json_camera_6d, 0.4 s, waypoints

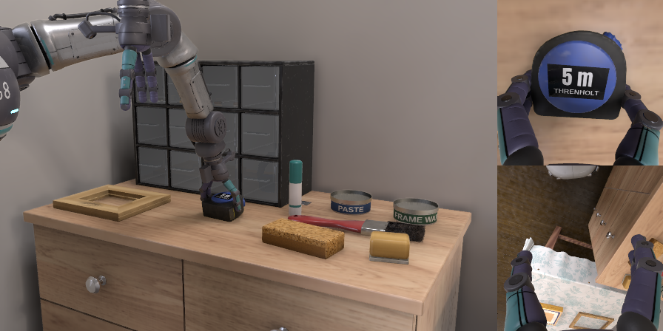R -136 -83 637, 0 98 21, 8 -21 97, 83, tips 0 -50 96, 8 49 97, -8 49 97. L -54 79 1073, 17 90 41, 80 12 -59, 69, tips 0 39 96, 8 -41 97, -8 -41 97. Camera 331, 0 -98 -21
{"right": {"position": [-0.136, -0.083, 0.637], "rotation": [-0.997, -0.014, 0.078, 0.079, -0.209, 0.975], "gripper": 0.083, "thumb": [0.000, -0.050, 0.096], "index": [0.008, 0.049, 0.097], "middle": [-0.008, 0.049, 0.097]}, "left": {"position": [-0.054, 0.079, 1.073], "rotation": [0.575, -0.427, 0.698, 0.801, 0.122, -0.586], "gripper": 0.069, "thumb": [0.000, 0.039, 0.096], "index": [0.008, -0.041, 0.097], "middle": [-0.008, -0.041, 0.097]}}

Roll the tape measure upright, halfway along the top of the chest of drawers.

{"right": {"position": [-0.136, -0.083, 0.637], "rotation": [-0.997, -0.013, 0.078, 0.079, -0.209, 0.975], "gripper": 0.083, "thumb": [0.000, -0.050, 0.096], "index": [0.008, 0.049, 0.097], "middle": [-0.008, 0.049, 0.097]}, "left": {"position": [-0.044, 0.083, 1.037], "rotation": [0.576, -0.656, 0.488, 0.729, 0.143, -0.670], "gripper": 0.055, "thumb": [0.000, -0.002, 0.087], "index": [0.008, -0.004, 0.093], "middle": [-0.008, -0.004, 0.092]}}
